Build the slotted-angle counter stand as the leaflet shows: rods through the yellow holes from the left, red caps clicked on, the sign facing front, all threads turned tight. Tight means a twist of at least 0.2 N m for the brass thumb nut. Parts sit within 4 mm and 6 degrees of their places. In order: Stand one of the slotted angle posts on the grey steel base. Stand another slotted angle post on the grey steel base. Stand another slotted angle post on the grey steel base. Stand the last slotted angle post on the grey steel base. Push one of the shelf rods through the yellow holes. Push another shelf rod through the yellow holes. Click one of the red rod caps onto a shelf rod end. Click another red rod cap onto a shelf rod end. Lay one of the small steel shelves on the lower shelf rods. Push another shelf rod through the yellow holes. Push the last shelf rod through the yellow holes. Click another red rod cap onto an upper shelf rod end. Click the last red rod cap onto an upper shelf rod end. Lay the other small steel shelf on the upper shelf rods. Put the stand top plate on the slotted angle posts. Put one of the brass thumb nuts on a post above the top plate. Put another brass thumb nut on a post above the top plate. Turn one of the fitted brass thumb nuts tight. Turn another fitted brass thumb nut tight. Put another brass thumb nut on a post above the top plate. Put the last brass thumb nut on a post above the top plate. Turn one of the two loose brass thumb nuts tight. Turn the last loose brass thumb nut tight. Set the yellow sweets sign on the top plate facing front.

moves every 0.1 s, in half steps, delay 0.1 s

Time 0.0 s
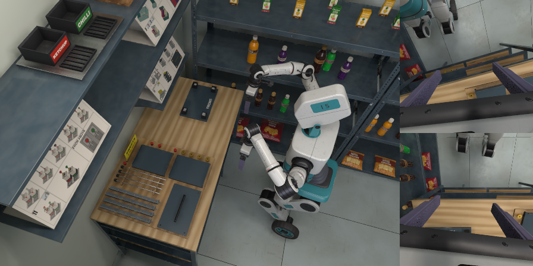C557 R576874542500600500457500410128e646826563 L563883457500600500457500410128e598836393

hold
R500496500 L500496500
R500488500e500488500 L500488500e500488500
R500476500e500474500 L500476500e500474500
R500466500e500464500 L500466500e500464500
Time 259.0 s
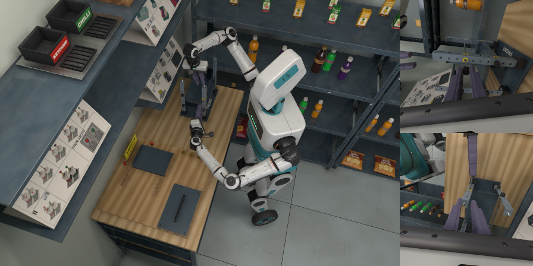C557 R504845557519598508406516529022e541800603 L505882549510506599525597491017e544878423

L509500531
hold
hold
hold
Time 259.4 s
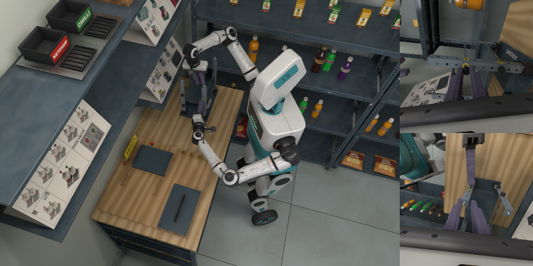C557 R504845557519598509406516529022e541800603 L506882553510506599525596491017e543878425

hold
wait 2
L498498502
L499498506
L501498510
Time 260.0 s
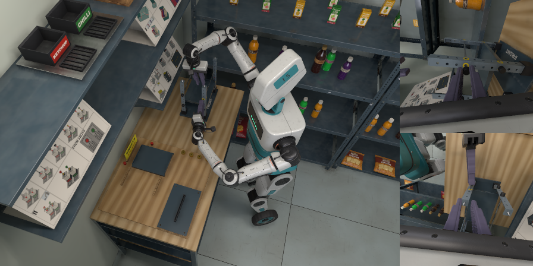C557 R504845557519598509406516529022e541800603 L506882554510506599525596491017e543878426

L503498512
L503498514
L503500512
L503500506
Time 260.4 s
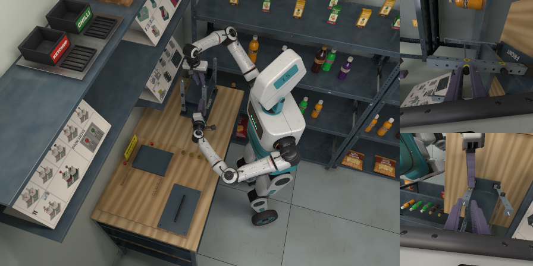C557 R504845557519598509406516529022e541800603 L506882557510506599525597491017e542878428

hold
L500500500
hold
R500500498500502502500 L500500502
R501502490501514506500 L503500508
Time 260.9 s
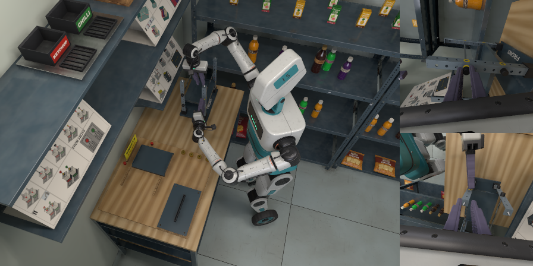C557 R504845556519598508406516530022e541800603 L506882557510506599525596491017e542878428

R502504480501526510500 L503500512500500500517
R501504476501530514500
R501502476501532514500 L500500502
R501502476499532514500
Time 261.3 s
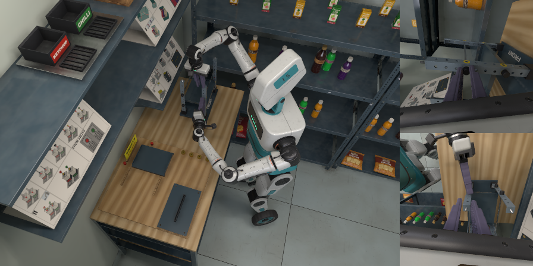C557 R505846552511599506414507550022e543798603 L507882558510506599525596491017e542878429

R501504476499532514500
R501504476501532514500e502498500
R501502476501532514500 L500498496
R501502476499530512500 L500498478
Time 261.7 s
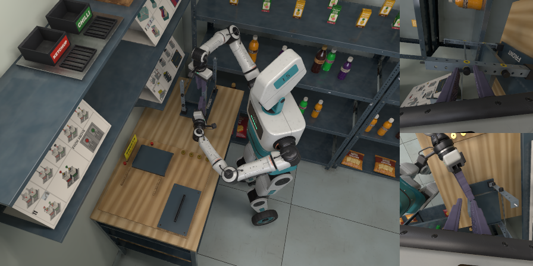C557 R505846546502600506428497570022e545797603 L507882558510506599525596491034e542878429

R501502476499530512500e503492494 L502498458
R501502476501532514500e497496494 L514498446
R502504478501530514500e499494490 L530498443
R502502484501524510500 L548500445
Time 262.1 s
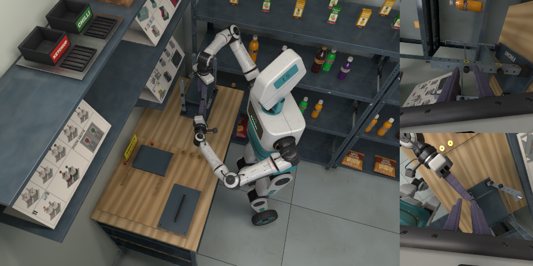C557 R505847541493599507447490584022e545795601 L510882547510506599525596491034e545878418

R501500490501516506500 L557500452
L537498472
R500502498 L511500491
hold
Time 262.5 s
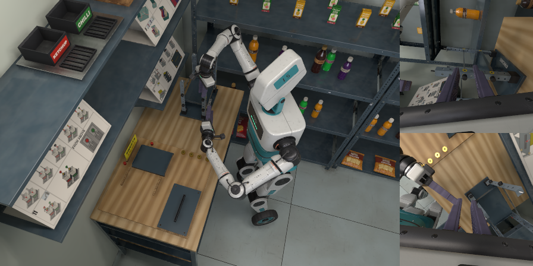C557 R505847539491599508454488588022e545794600 L518881540510506599525596491034e549879408

hold
hold
B500500493
B500500480
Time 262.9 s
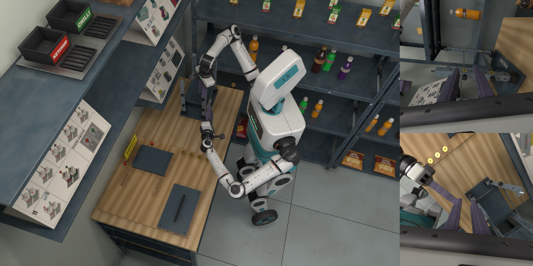C557 R506847540491599508454488588022e546794600 L518881541511506599525596491034e549879409

R500500504 L500500502 B500500465
L500500504 B500500453
B500500443
R500500500500502500500 B500500435
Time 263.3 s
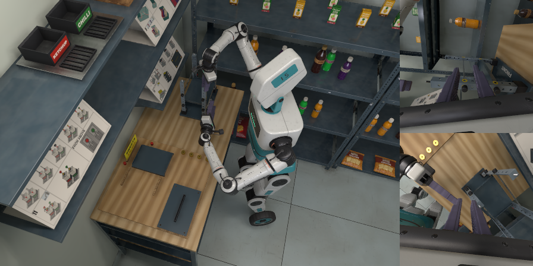C557 R512847554492599509467489594022e560794608 L524881554524506597523596488034e536879419

B500500431
R502500502 L502500500 B500500430
B500500431
L500500500 B500500435
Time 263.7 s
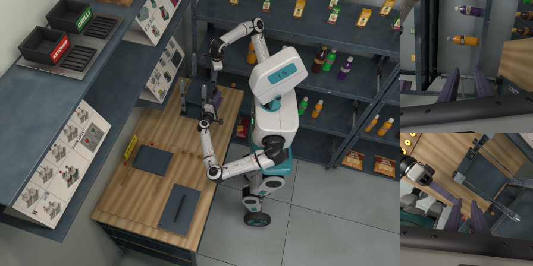C557 R526847575494599511489489599022e584794617 L538881571545506589520596483034e520879437

B500500443
B500500453
R498500498 B500500465
B500500479
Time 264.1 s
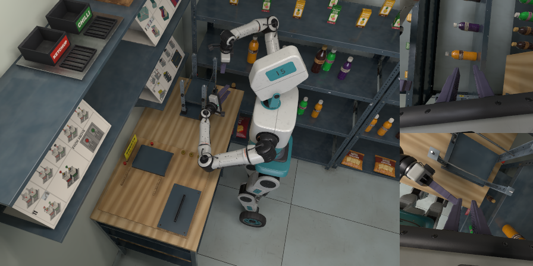C557 R538847586496599511504489599022e602794619 L549881581558506581517596480034e511879451

R498500498 L498500498 B498500492
B489500499
R500498498 B474500501
R506496497500498502500 B461500501
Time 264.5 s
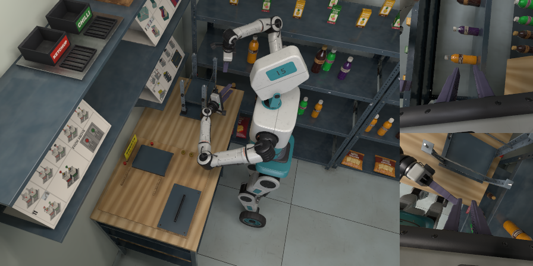C557 R542848586497599511505489599022e608794618 L554882581559506581517596480034e515879451

B457500500
B463500500
L496502500 B476500500
B492500501
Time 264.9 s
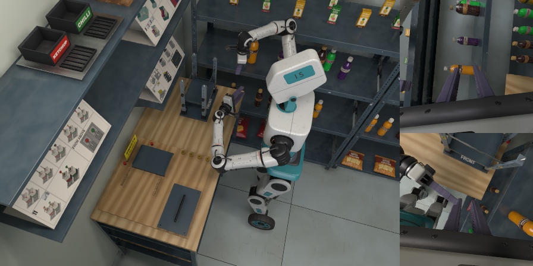C557 R559847581495599512504489599022e624794613 L571881576559506581517597480034e531879446

B501500506
B503500513
B501500521
L502498498 B500500529
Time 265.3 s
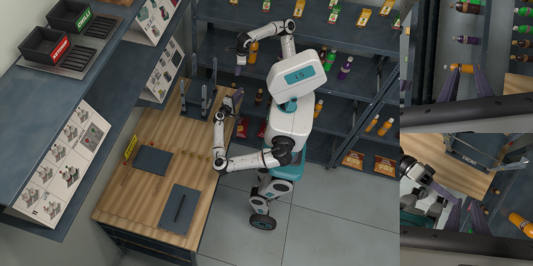C557 R555847578495599511501489599022e619794613 L566882574555506583518596481034e532879442

R500500498 B500500536
B500500542
B499500549
L500500500500498500500 B499500555
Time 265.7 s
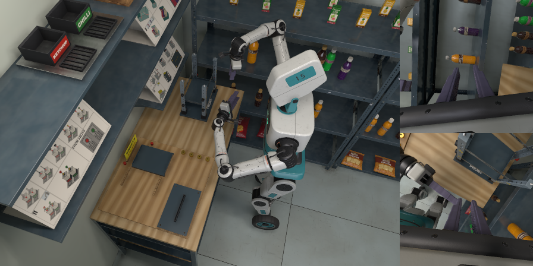C557 R545847568494599511488489599022e604794611 L557881565544506589520596483034e540879430

B500500560
R498500498 L500500498 B500500565
B500500570
B500500573
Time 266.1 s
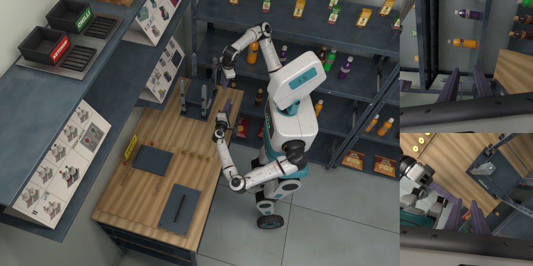C557 R532847549492599509468489594022e581794603 L545882548524506597523596488034e556879413

B500500576
L500500500 B500500579
B500500580
B500500581
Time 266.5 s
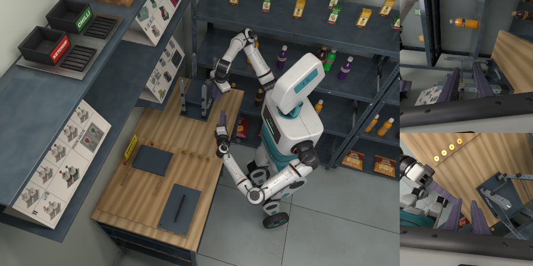C557 R523847524490599507446489584022e557794588 L535881526500506600526596494034e578879397

B500500581
B500500580
B500500578
B500500576
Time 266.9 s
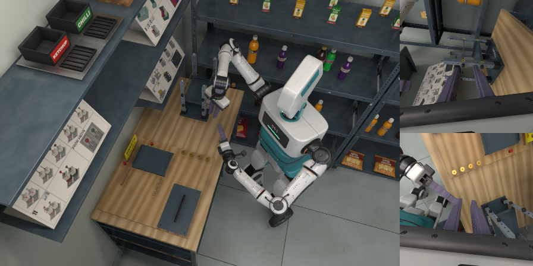C557 R519847496488599504427489568022e537794566 L531881501476506597526596500034e605879387

B500500574
B500500570
B500500566
B500500561
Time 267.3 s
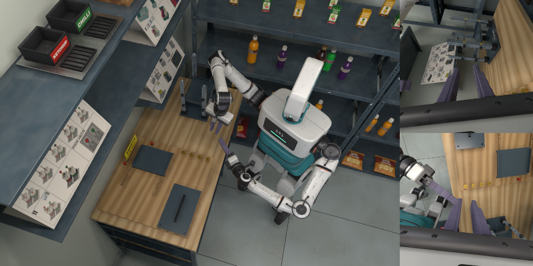C557 R522847472488599502414489550022e524794544 L532881479455506589526596506034e629879384

B500500556
B500500550
R500500502 L498500502 B500500543
B500500536
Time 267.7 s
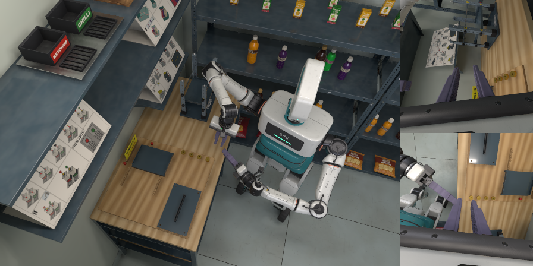C557 R528847455488599500407489536022e518794527 L536881464441506581524596510034e647879386

B500500529
B500500522
B500500515
R498500502 L500500502500502500500 B500500507
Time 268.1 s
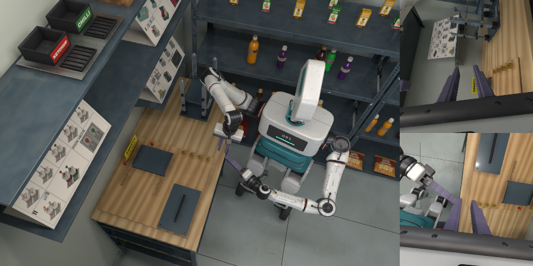C557 R531847448488599499405489529022e516794519 L538881457436506576524596512034e655879387

hold
hold
hold
hold
R549502487494498485500 L500500500
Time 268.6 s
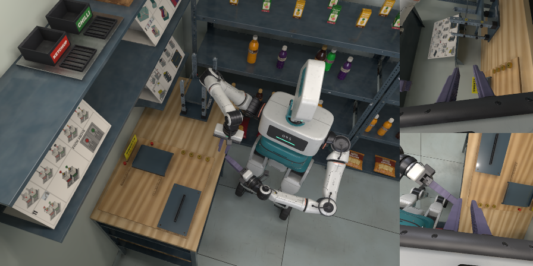C557 R531847448488599499405489529022e515794519 L539881458436506577524596512034e655879387

R596502476491494469504
R609500470488492465500e499500486
R609496466486492465500e499500488
R605494467486494465500e495506486
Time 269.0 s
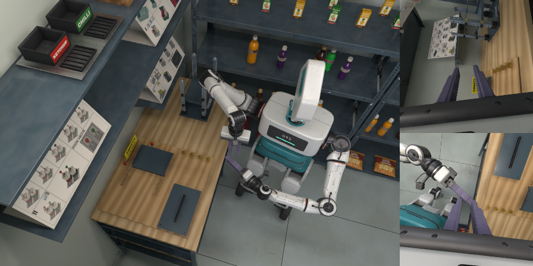C557 R550847442509599491404511525026e515794516 L539881457436506577524596512034e655879387

R599492467486494463500e493512487
R595490466484494463500
R593488466482496464500
R587484467482496464500
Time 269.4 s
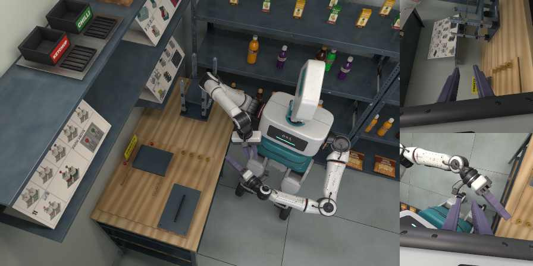C557 R572845435534592481409538518026e513797512 L539881458436506577524596512034e655879387

R583482467482496464500
R579482468482498466500e487516487
R573480466482498466500e487516489
R569478469482498464500
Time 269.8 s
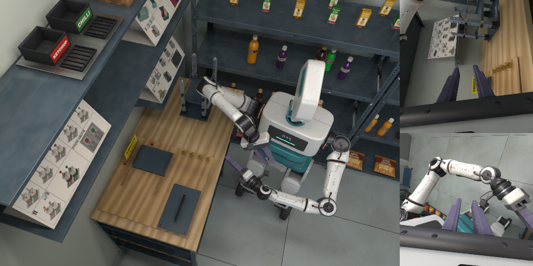C557 R590842428557577471422561509026e511800509 L539881457436506577524596512034e655879387

R565476469480498464500
R562474475480496466500
R561472484482494466500
R555470490482490466500
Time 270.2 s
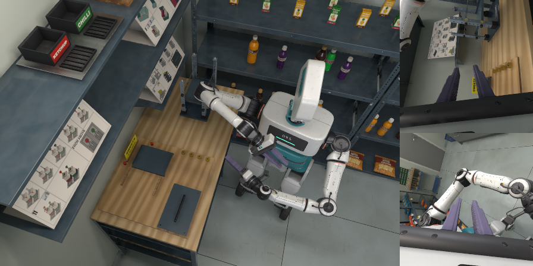C557 R604836422575555464440580498026e507807504 L539881458436506577524596512034e655879387

R550470499485486467500
R545468505485484469500
R539466512485482469500
R532464519485482469500
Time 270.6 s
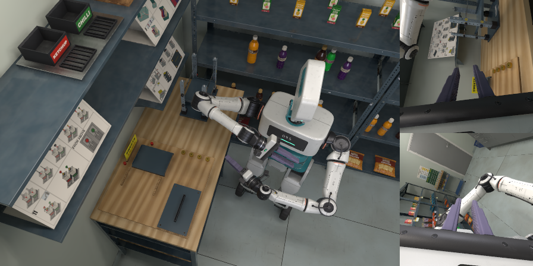C557 R615829422589531468462591482026e503819496 L539881458436506577524596512034e655879387

R526462521485482469500
R519460524483482470500
R511458529483480470500
R503458532485480471500
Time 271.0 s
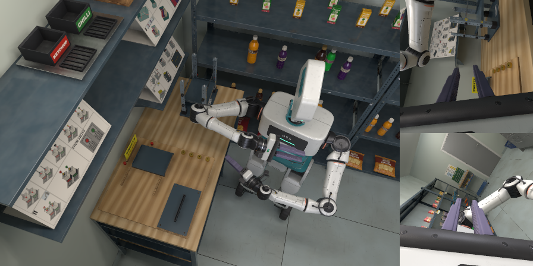C557 R620821427597507478486593466026e500836490 L539881457436506577524596512034e655879387

R497458532487480471500
R492458537487480469500
R486458538487480469500
R476458539489480469500
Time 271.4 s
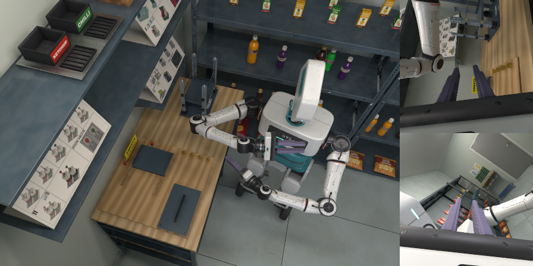C557 R619811435598483494512589456026e501852485 L539881457436506577524596512034e655879387

R468458540489480469500e513564491
R460460542489478469500e512556495
R452460543489478469500e515558494
R442460542491480469500e516556498
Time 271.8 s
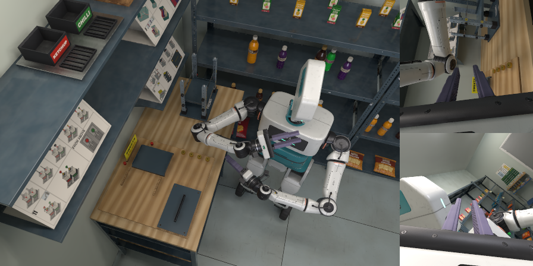C557 R611802444591461511539579453026e504865484 L539882457436506577524596512034e655879387

R436462543491480469500
R428464544491478469500
R420464545489478471500
R412466543489478471500
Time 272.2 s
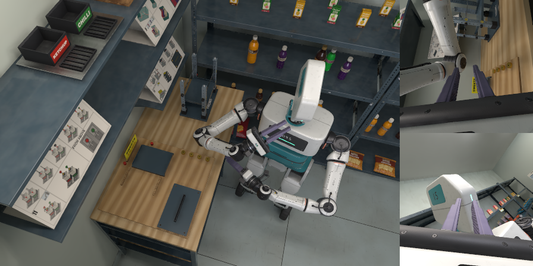C557 R596794454577442528563563456026e507876485 L539881458436506577524596512034e655879387

R412470541489480471500
R444484526492488483500
R483496510497494494500
hold
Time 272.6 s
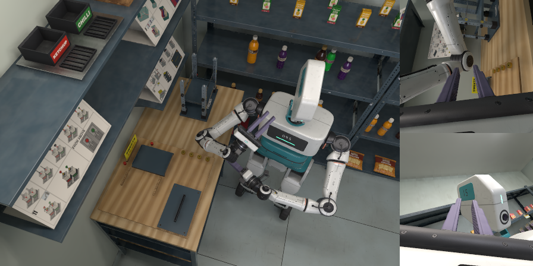C557 R581789461564434539577549459026e509880486 L539881458436506577524596512034e655879387

hold
hold
R456488519495492488500e500502504
R409478538488482477500e504512504
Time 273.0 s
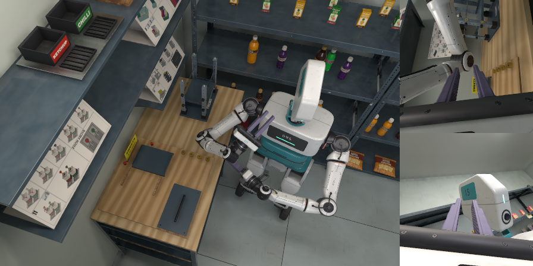C557 R580788461562433541578548460026e509880486 L539881457436506577524596512034e655879387

R392478546485480473500e508516499
R392482548483478472500e512516495
R392486546481478474500
R394492547481478474500
